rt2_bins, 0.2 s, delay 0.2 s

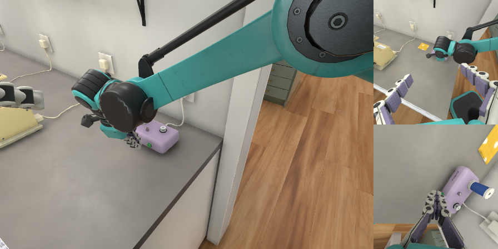R 593 288 803, 35 -24 -91, 83 -37 42, 0. L 367 442 1084, 73 -35 -58, -26 -94 24, 116. Camera 75 251 1246, 79 -18 -59, -20 -98 3

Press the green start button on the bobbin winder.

0 128 128 128 128 128 128 255 128 128 128 128 128 128 0
